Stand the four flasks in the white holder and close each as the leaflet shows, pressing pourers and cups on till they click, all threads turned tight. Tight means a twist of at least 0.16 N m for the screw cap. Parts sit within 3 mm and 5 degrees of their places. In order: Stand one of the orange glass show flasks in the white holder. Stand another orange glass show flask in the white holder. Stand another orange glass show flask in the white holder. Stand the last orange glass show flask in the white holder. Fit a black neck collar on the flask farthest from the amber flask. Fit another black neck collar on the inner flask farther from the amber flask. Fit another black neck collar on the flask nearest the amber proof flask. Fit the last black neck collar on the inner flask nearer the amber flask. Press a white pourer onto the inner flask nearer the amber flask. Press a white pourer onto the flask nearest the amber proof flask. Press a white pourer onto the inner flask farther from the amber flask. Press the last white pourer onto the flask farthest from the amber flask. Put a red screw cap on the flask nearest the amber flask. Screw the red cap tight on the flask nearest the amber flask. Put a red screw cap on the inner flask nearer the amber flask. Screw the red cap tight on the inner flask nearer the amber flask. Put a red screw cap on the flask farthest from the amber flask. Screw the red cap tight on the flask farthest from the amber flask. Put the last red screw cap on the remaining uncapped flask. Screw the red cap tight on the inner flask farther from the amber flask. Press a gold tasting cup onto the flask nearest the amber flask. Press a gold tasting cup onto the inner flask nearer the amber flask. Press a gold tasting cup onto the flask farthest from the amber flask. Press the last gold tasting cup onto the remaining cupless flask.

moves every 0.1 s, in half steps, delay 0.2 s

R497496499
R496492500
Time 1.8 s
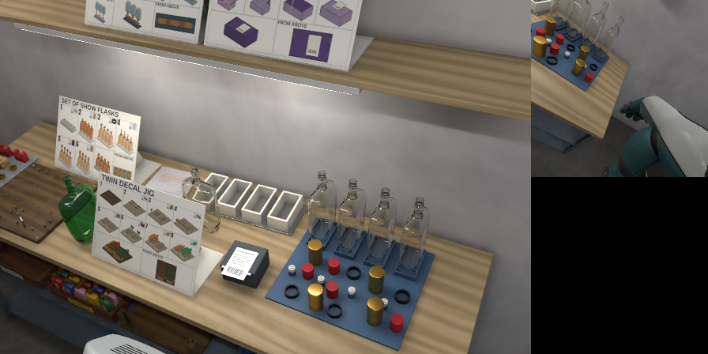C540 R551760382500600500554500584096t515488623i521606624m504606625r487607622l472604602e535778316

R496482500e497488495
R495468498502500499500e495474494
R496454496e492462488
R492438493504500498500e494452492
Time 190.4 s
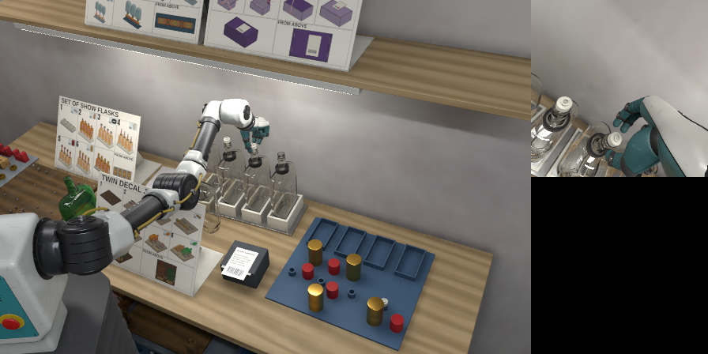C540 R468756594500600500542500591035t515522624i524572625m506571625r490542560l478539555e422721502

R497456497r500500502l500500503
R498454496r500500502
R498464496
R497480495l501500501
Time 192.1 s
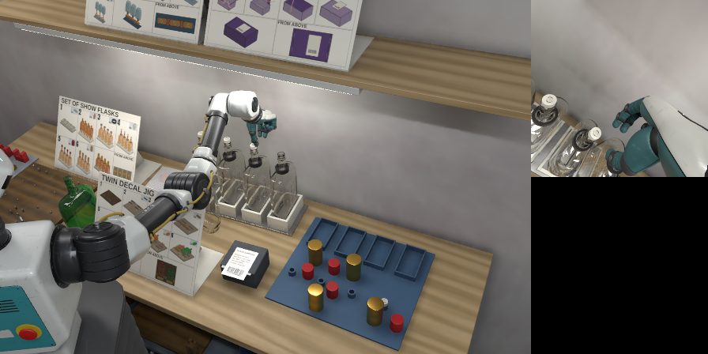C540 R475747590500600500539500592033t515522624i524571626m506571625r490540566l479539560e432717497

B475464515
B474463516
B475464515
B475465514
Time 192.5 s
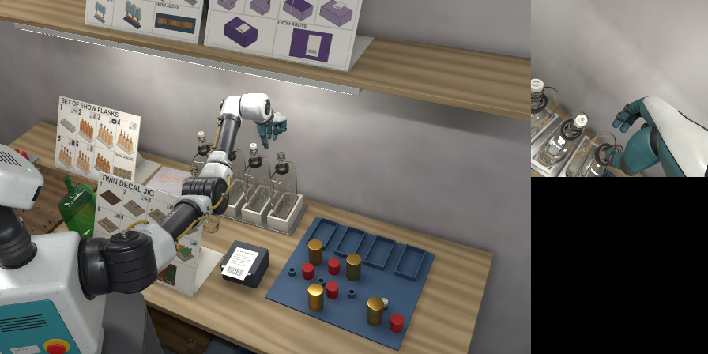C540 R483747586500600500535500594033t515522624i524571626m506571625r490540566l479539560e444717491

B477467514
B479469513
B481473511
B483476510
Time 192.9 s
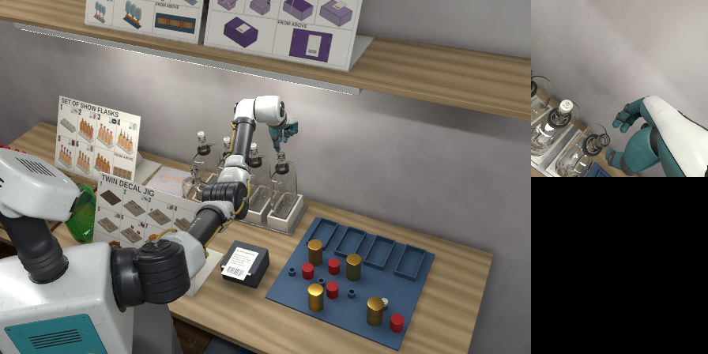C540 R491748582500600500531500595033t515522624i524571626m506571625r490540566l479539560e456717486

B486481508
B490486506
B493490504
R496496498
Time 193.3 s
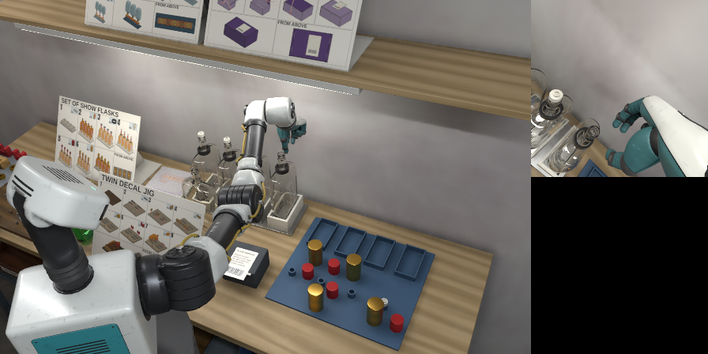C540 R497748579500600500528500596033t515522624i524571626m506571625r490540566l479539560e465717482

hold
hold
hold
hold
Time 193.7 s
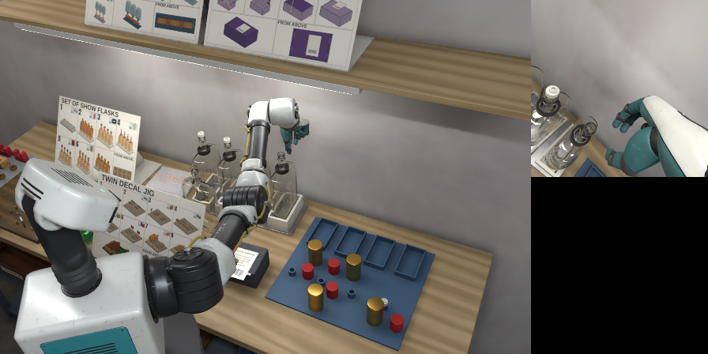C540 R499748579500600500527500596033t515522624i524571626m506571625r490540566l479539560e467717481

hold
hold
hold
hold
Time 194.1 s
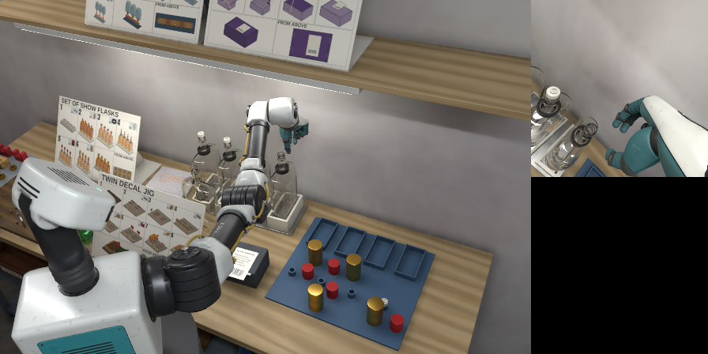C540 R498748579500600500527500596033t515522624i524571626m506571625r490540566l479539560e468717481

R509506484500496500500
R526520466500490500500
R546538443500482500500
R558548429500476500500
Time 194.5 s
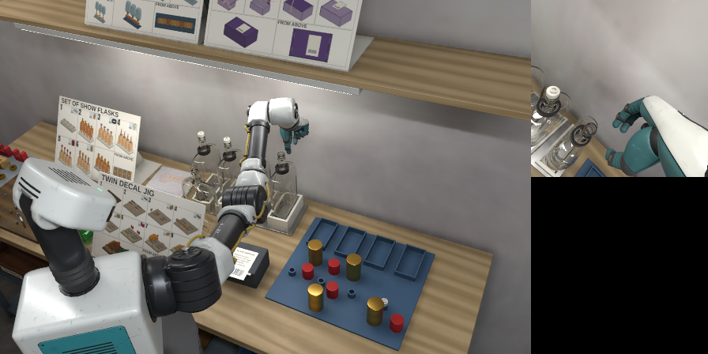C540 R499748579500600500527500596033t515522624i524571626m506571625r490540566l479539560e468718481

R564554418500474500500
R563554417500474500500
R560554414500472500500
R560554414500472500500
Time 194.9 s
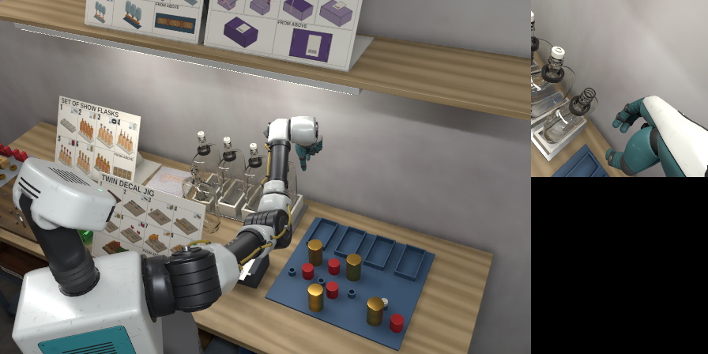C540 R510758566500600500512500599033t515522624i524571626m506571625r490540566l479539560e483731469

R560554414500474503500
R560554411500474503500
R560552411500476500500
R559552410500476500500
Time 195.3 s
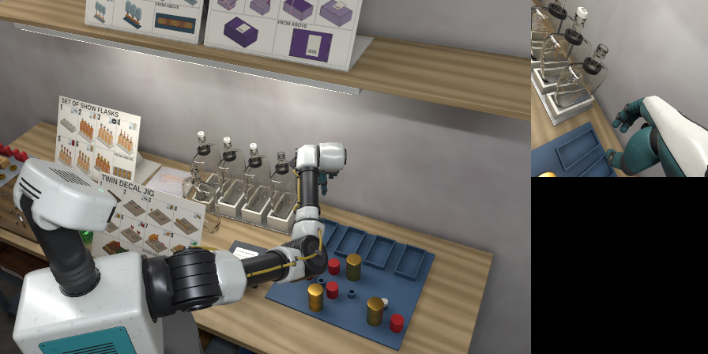C540 R522769550501600500494500600033t515522624i524571626m506571625r490540566l479539560e502735450

R557552408500478500500
R556550407500478503500
R553548407500480503500
R552548408500482500500
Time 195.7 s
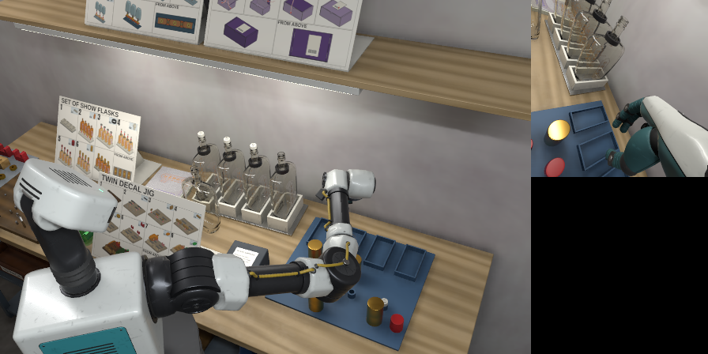C540 R535781532501600500477500597033t515522624i524571626m506571625r490540566l479539560e517727433

R549548405500484500500
R546546402499486501500
R542544400499488501500
R538542399499490501500
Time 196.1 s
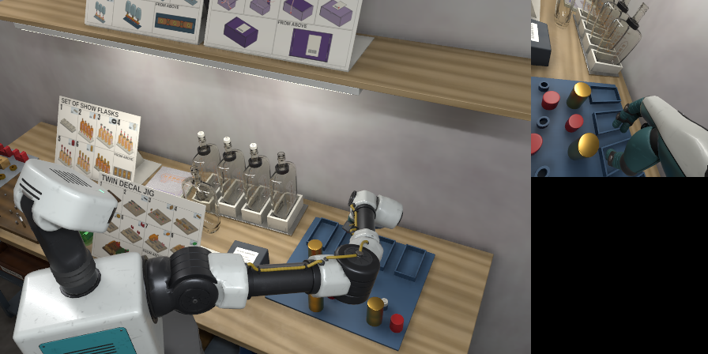C540 R546792514500600500464500593033t515522624i524571626m506571625r490540566l479539560e525714424

R537538397500490500500
R531532403500492500500
R521522425500494500500
R511512450500496500500
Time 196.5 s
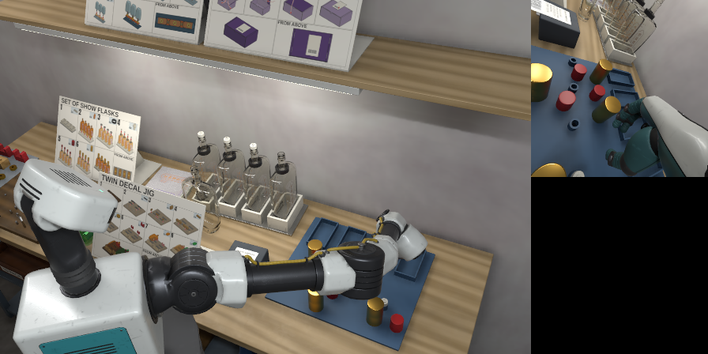C540 R555801494500600500457500590033t515522624i524571626m506571625r490540566l479539560e527708421

R502504472
R498500483
hold
hold
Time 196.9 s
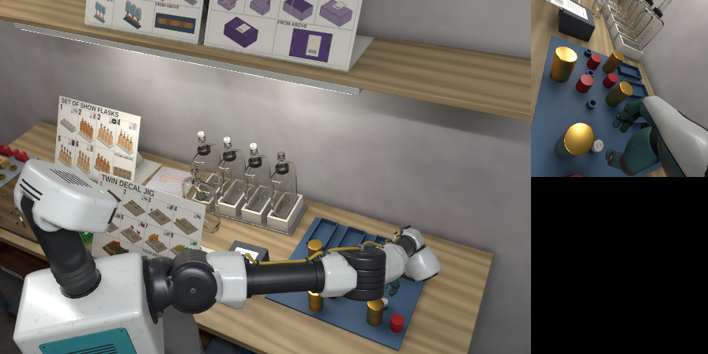C540 R559806483500600500455500589033t515522624i524571626m506571625r490540566l479539560e527708419

hold
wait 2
R493494498
R490492501
hold
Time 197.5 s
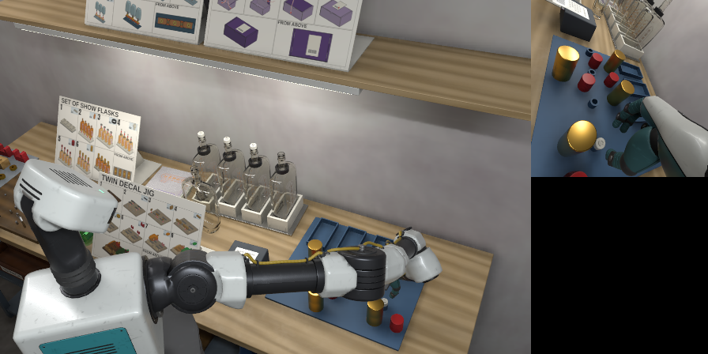C540 R560806482500600500454500589033t515522624i524571626m506571625r490540566l479539560e527708419

hold
hold
R496510498
R496530496
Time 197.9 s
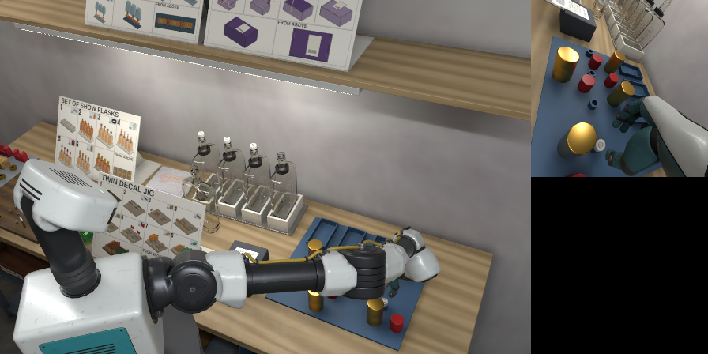C540 R559806482500600500454500589033t515522624i524571626m506571625r490540566l479539560e528707419

R495550497
R496558498
R494550500
R492536500
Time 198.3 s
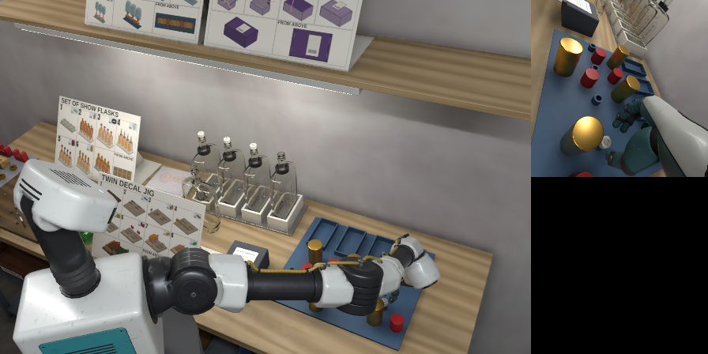C540 R559813482500600500454500589033t515522624i524571626m506571625r490540566l479539560e525717417

R493516498
hold
hold
hold
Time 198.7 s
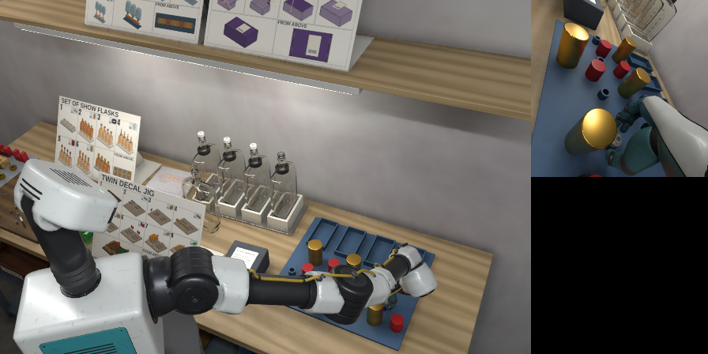C540 R559821482500600500454500589033t515522624i524571626m506571625r490540566l479539560e520728421

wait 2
R494496500t500505500i500494500m500496500
hold
R494496500t500505500i500493499m500496500
Rt500504500i500493499m500496500
Rt500504500i500494500m500496500
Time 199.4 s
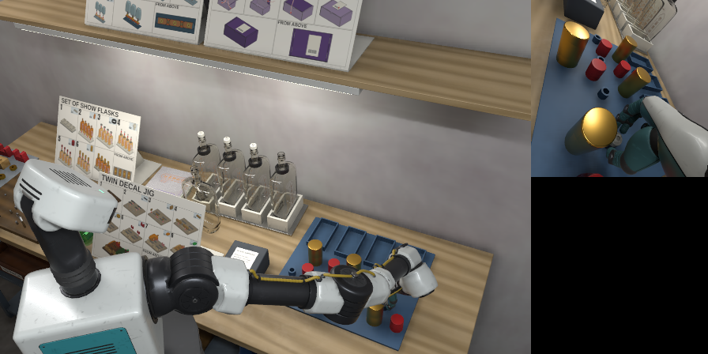C540 R559821482500600500454500589026t515526624i524567626m506568625r490540566l479539560e520728421

Rt500504500m500496500
Rt500504500i500495500m500496500
R496492498t500499500i499500500m500496501
R496476498m500495500
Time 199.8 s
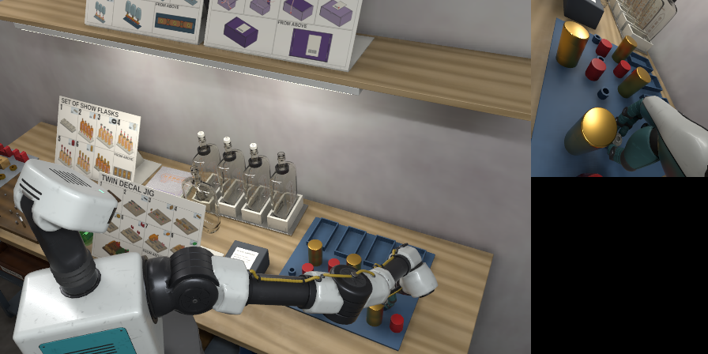C540 R559821482500600500454500589017t515530625i524560626m506564625r490540566l479539560e520728421

R496454501t501512497i499494498m500496498r500500499l500500499
R488434519t502523493i498488496m500494496r500500497l500500497
R476424543500502500500t502524492m500494496
R465426569499504501500t502521493i498489496m499492496r500500497l501500497
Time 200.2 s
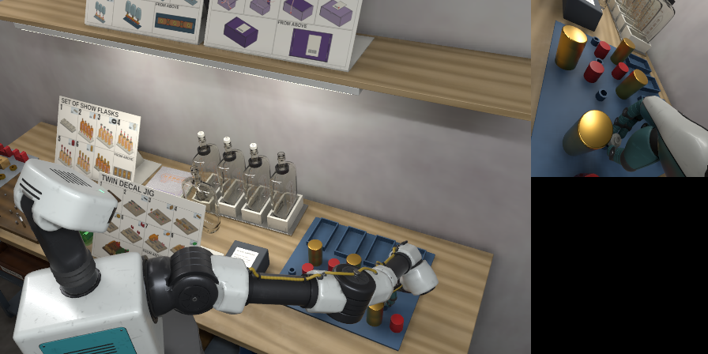C540 R559816483500600500454500589014t515530625i524559626m506561625r490540566l479539559e524720418

R460434584499506501500i498488496m499491496r500500497l501501498
R455438597500510500500r500500497l501501498
R454442595501510499500r500500497l500500498
R450442594503512500500
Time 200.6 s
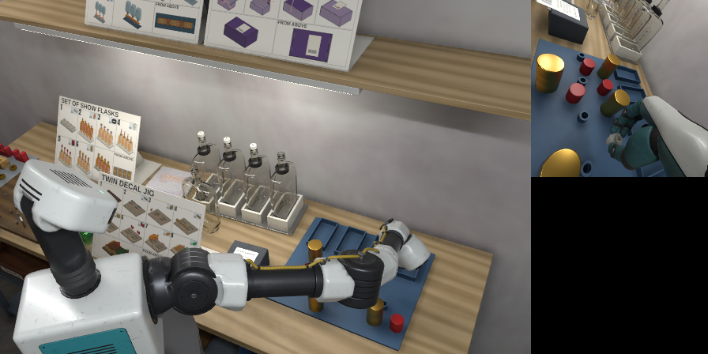C540 R553803497500600499457501590013t515532624i524559626m506561625r490540562l479540556e526713421

R448442592501514501500t503521493m500490496r500500497l500500498
R447442593500514500500t503520493m500491496l500501498
R446444589501516499500t503521493m500490496r500501498l500501498
R444444588501518499500t503520493m500491496
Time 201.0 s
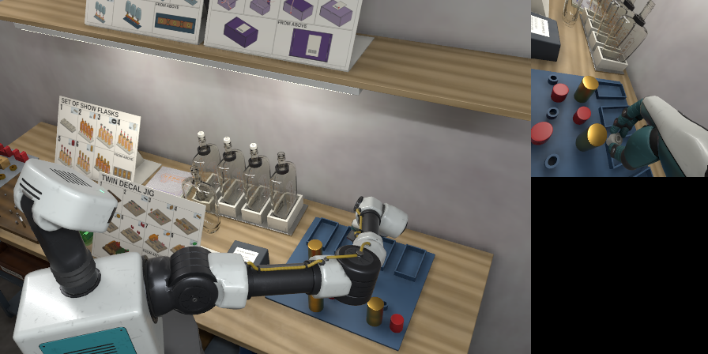C540 R543792516499600500465500594012t515532624i524558626m506561625r490540559l479540553e522720426

R444442588501520499500r500501499l500501499
R441442588500520500500t504521493m499490496r499501499l500501499
R442442585499522499500t504524491i497487495m499489495
R439440585500522497500t503521493i497488496m499490496r499501499
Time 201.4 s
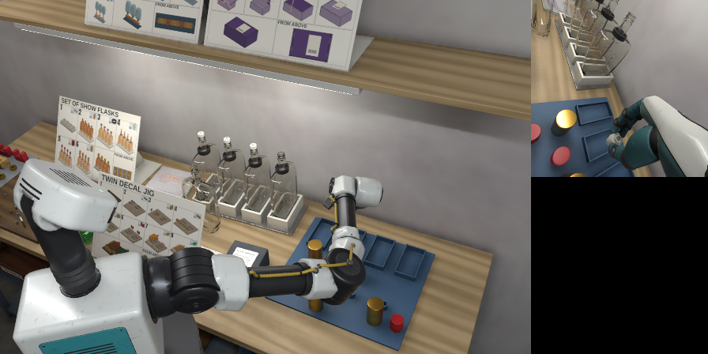C540 R534782532499600500475500597013t515532624i524558626m507561625r491541557l478541552e516728433

R437440583501522499500t503524491i497486495m500489495r500502499
R438440580501524499500t504527489i497485494m500488494
R438440580501524499500t504528488i498484493
R436440579500524497500
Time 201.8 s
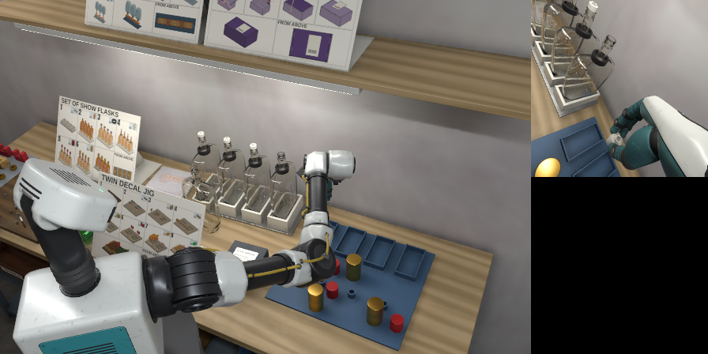C540 R522771550499600500490500600013t515532624i523559626m506561625r490542556l478542551e501735451

R435440577499524499500
R434438576499526499500
R432436571499526499500
R431436567500524497500
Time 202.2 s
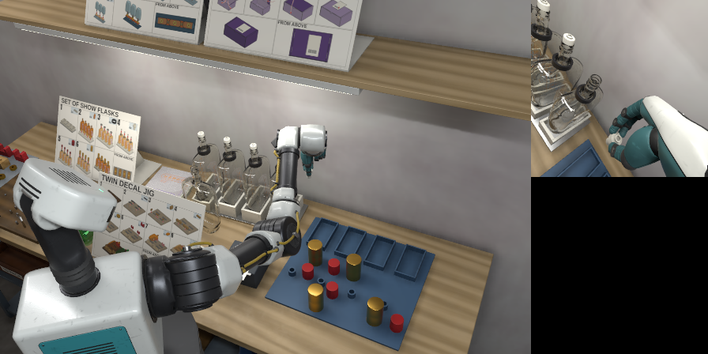C540 R509760566499600500508501600012t515533624i525557625m507561625r490543556l478542551e483730469

R436440560501524499500
R450454543501518499500
R468468524501512499500
R484482509t505524491i496487495m498488495
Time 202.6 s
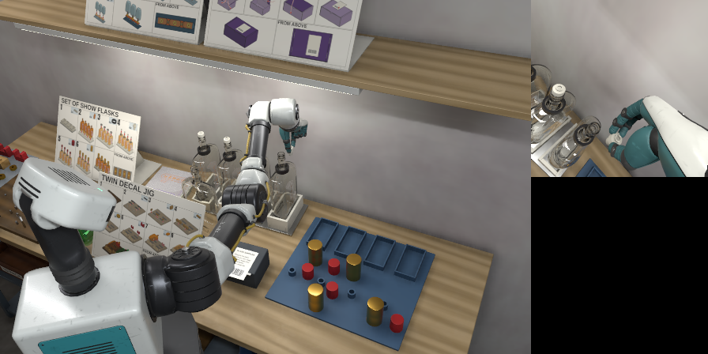C540 R496748581499600499525501597011t515533624i526557625m507561625r490543556l478542551e466714483

R491490502501504499500t504519494i496489496m499490496
R495494497501502499500
R496496496t504520493m500491496
hold
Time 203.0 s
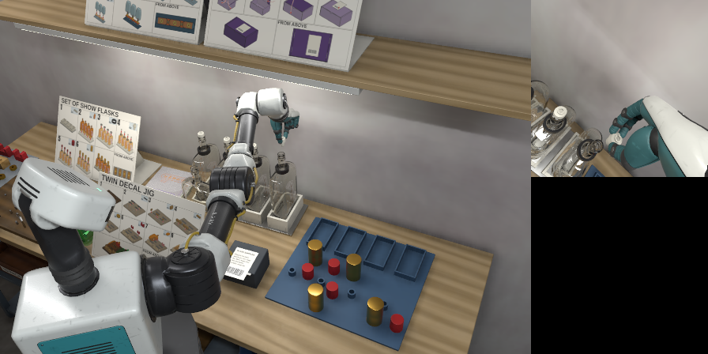C540 R492743585499600499530501595012t516532624i525558626m506561625r490543556l478542551e461705486

hold
hold
hold
R499496493
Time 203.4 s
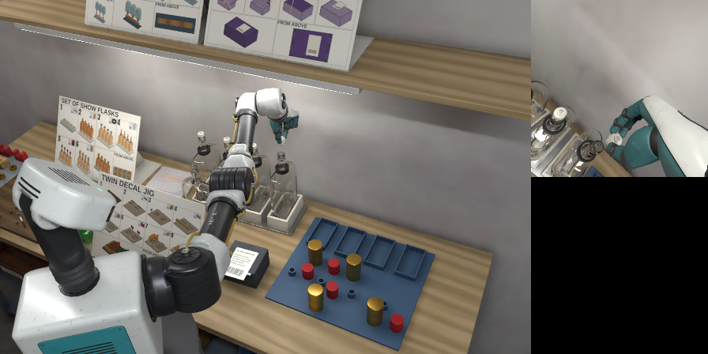C540 R491743585500600500530500595012t516532624i524558626m507561625r490543556l478542551e461706486

R502498490
hold
hold
hold
R492508494
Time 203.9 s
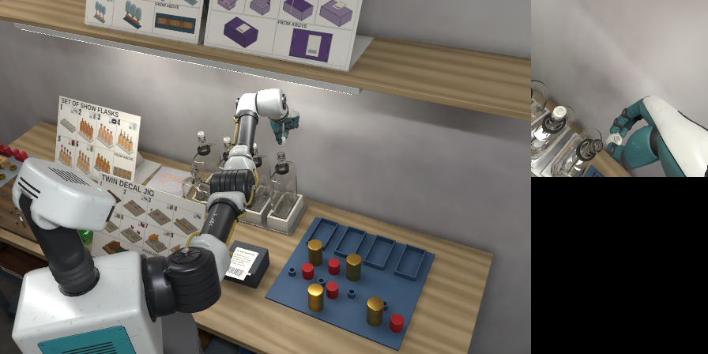C540 R492744584500600500530500595012t516532624i524558626m507561625r490543556l478542551e461708485

R485518492
R486526491
R492524494t502520493
R499522496
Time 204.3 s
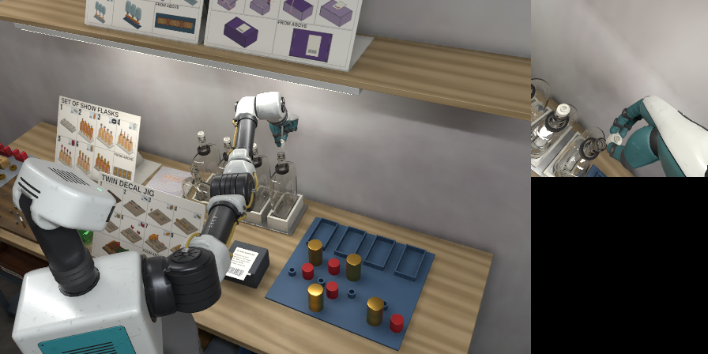C540 R490747584500600500530500595012t516532624i524558626m507561625r490543556l478542551e461710485

R499520496
R499518496
R496514496
hold
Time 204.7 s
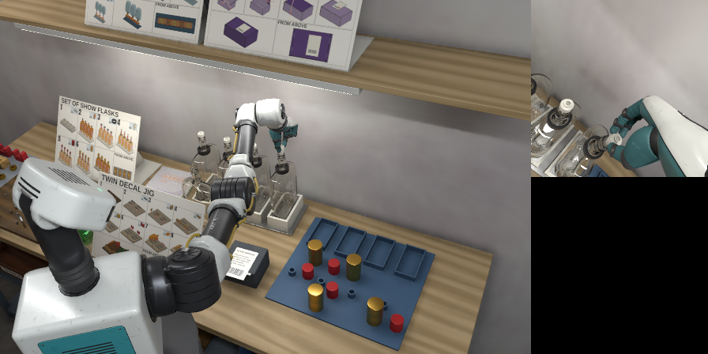C540 R490752584500600500530500595012t516532624i524558626m507561625r490543556l478542551e461713484

hold
hold
R497506494
R497518494
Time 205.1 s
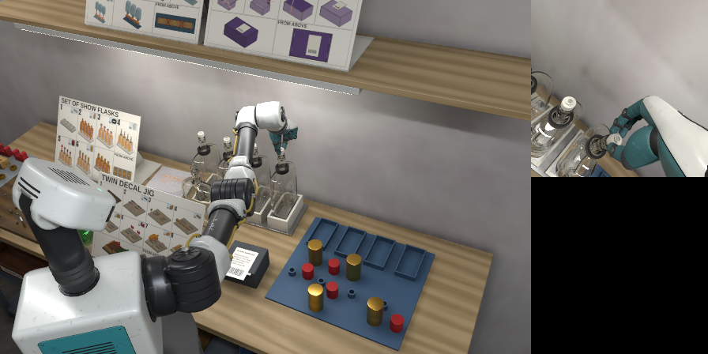C540 R490754584500600500530500595012t516532624i524558626m507561625r490543556l478542551e461713484

R499526496
R499526496
R497534494t502523492i497487495
R497540494t503526490i497486494m499490496
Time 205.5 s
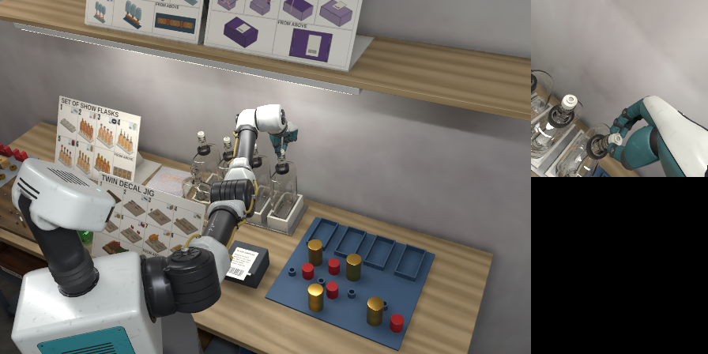C540 R490756584500600501530499595012t516532624i524558626m507560624r490543556l478542551e461714484

R499540496t502529488m499489495
R500536494
R499524496
R499514496t503528489
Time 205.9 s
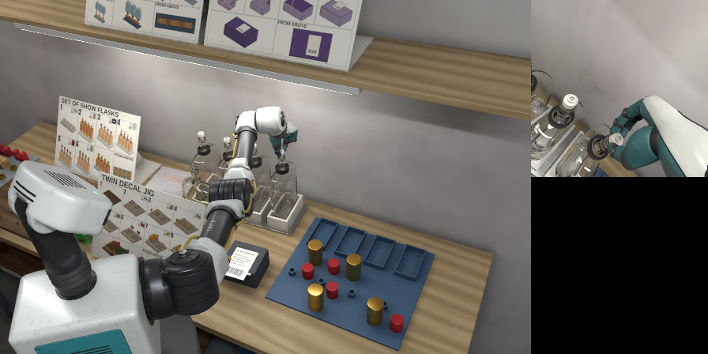C540 R490756584500600502531498595012t515532624i524557625m506560624r490543556l478542551e461713484

R499512496
R499512496
hold
hold
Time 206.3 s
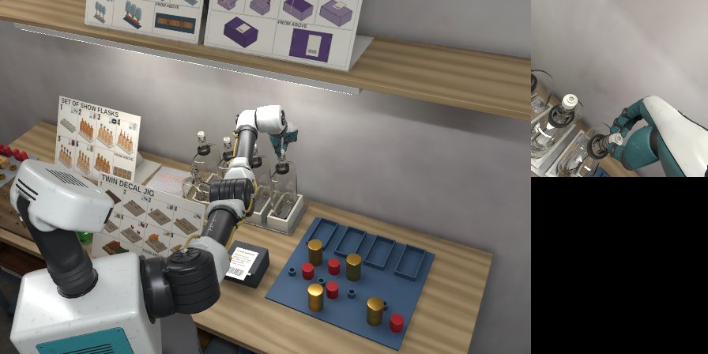C540 R490756584500600501531499595012t516532624i524558625m506561624r490543556l478542551e461713484

R497500494
R497490494
R499488496
Rt502525490i497487495m499489495
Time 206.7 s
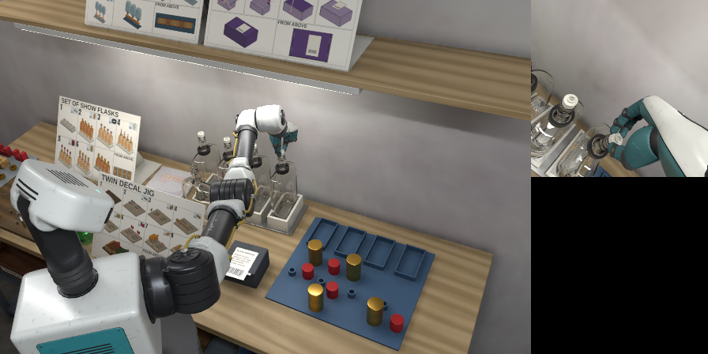C540 R490756584500600500531500595012t516533624i524558625m506561624r490543556l478542551e461713484

Rt501520493i498490496m500492497
Rt502521492i498489496m500491496
Rt502524491i497487495m500490495
R497492494t501512496i498493498m499494498
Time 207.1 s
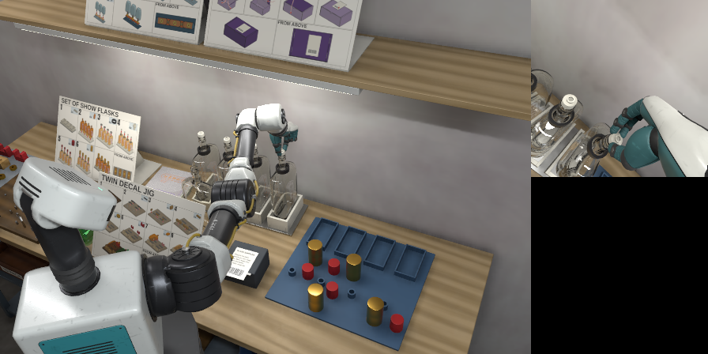C540 R490756584500600500530500595012t515532624i524558625m506561625r490543556l478542551e461714484

R497494494t499500500i499500500m499500500
R497496494t500498500i500502500m500502500
Rt500496500i500504500m500504500
Rt500491500i500512500m500510500r500499502l500499501
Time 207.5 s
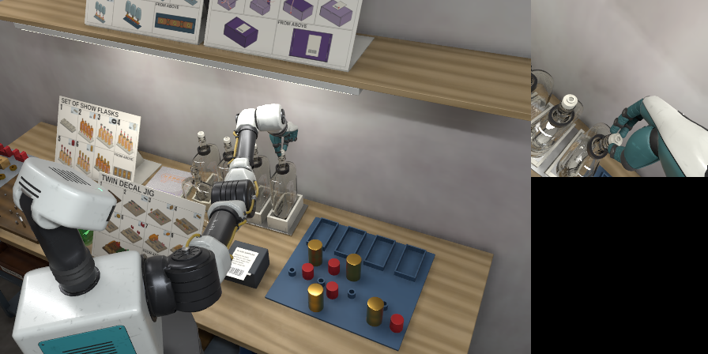C540 R490756584500600500530500595015t515530624i524559626m505562625r490543556l478542551e461715484

Ri500512499m500509500r500497503l501497503
Rt500495500i500508500m501505500r500498506l500499504
Rt500499500i500502500r500499504l500499503
Rl500501504
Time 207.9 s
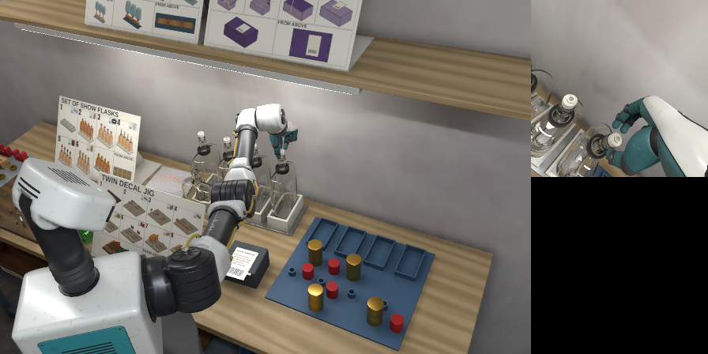C540 R490756584500600500530500595033t515522624i524571625m506571625r490541558l478540553e461714484

R497494494t500495500i500505500m500505500r500500502l501499504
R497476494t500494500i500506500m500507500r500500502l501499504
R502460493r500500502
R521462476500494500500r500500502
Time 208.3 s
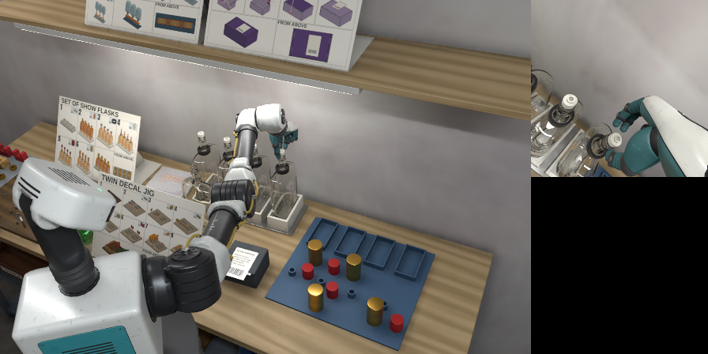C540 R490755584500600500530500595039t515520624i524574626m507574625r490540563l479539558e461714484

R542482451500486500500i500501500r500500502
R556516431500480500500r500500502
R558542418500478500500
R553564415500478500500
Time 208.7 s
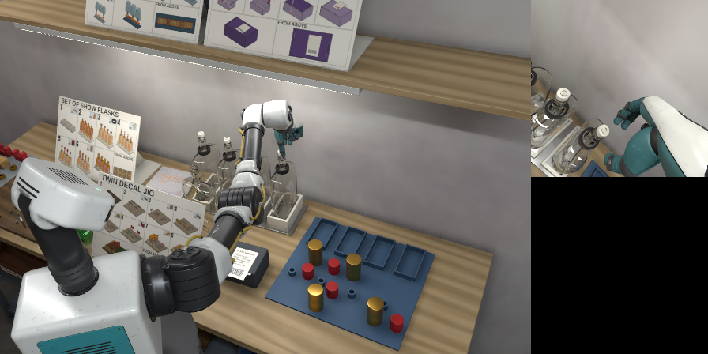C540 R496750578500600500525500597046t515516624i524577626m507578625r490540565l479539560e465719481

R546570416500478500500
R541572417499480501500
R538574417499480501500
R538574417500482500500
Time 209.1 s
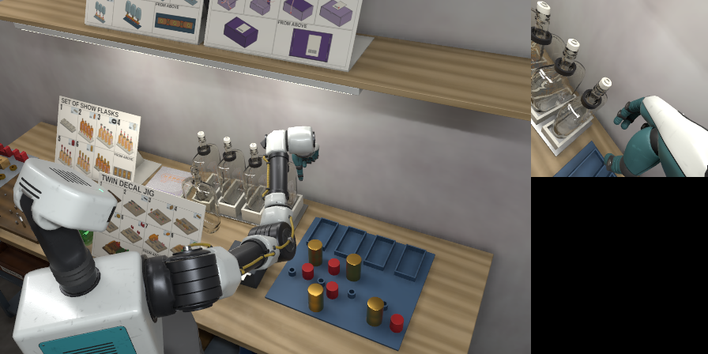C540 R507764562501600500510500600047t515516624i524578626m507578625r490540566l479539560e482736466

R537576416500482500500
R537576416500482503500
R536574417500482503500
R534574418500484500500
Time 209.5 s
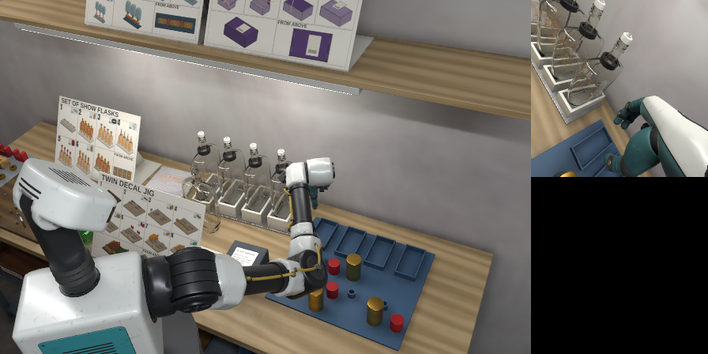C540 R515781544500600500495500600047t515516624i524578626m507578625r490540566l479539560e502742441

R533574417500484500500
R530572419500486500500
R530568422499486501500
R522550440499490501500
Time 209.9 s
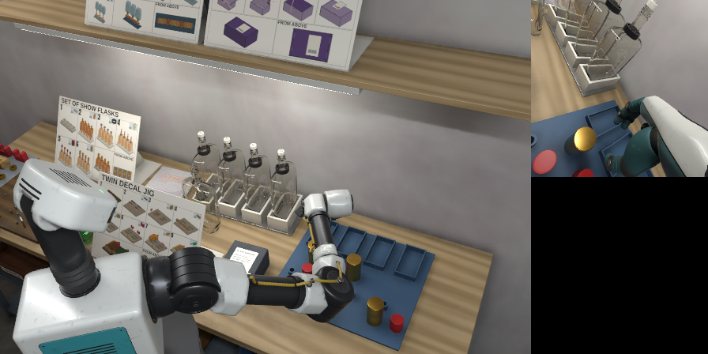C540 R522795530500600500485500599047t515516624i524578626m507578625r490540566l479539560e511738429

R515532460500494500500
R505514479
R501506489
R499500496
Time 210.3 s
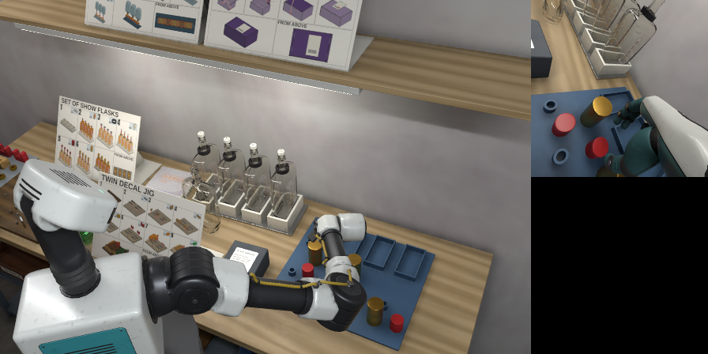C540 R526805519500600500479500598047t515516624i524578626m507578625r490540566l479539560e517734421

hold
hold
hold
hold
hold
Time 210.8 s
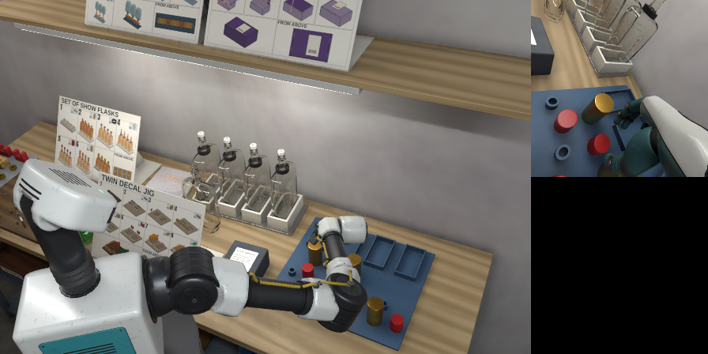C540 R527806518500600500479500598047t515516624i524578626m507578625r490540566l479539560e517733420

R496498501
R496498504
hold
R497496500
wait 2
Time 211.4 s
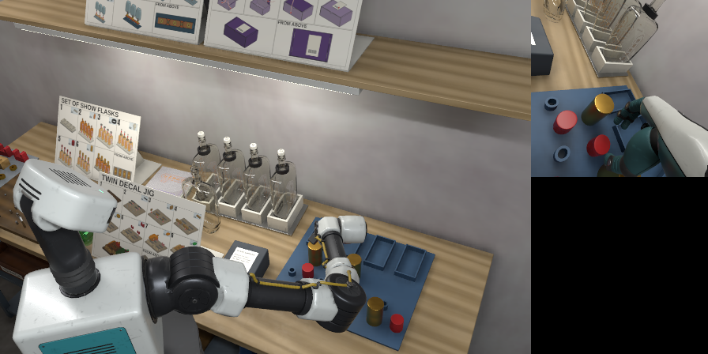C540 R526806519500600500479500598047t515516624i524578626m507578625r490540566l479539560e517734420

R499514499
R496532498
R496550498
R497556500
R497548500
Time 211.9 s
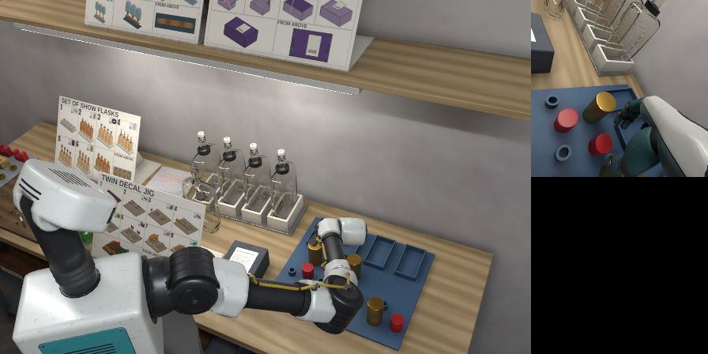C540 R526809519500600500479500598047t515516624i524578626m507578625r490540566l479539560e515737421

R497534500
R499516499
hold
hold
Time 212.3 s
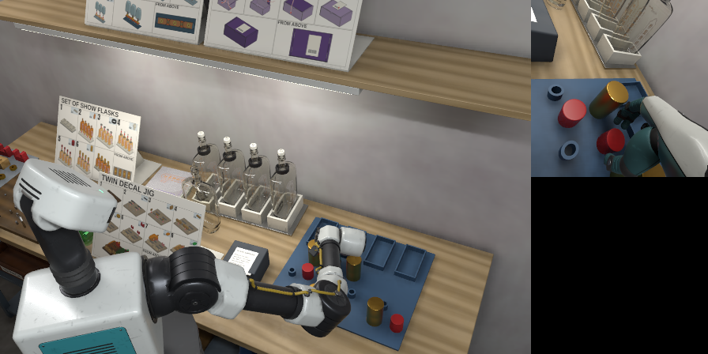C540 R526819519500600500479500598047t515516624i524578626m507578625r490540566l479539560e508744424

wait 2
Rt500505500i500495500m500495500
R497498500
Rt500505500i500494500m500495500
Rt500504500i500494500m500495500
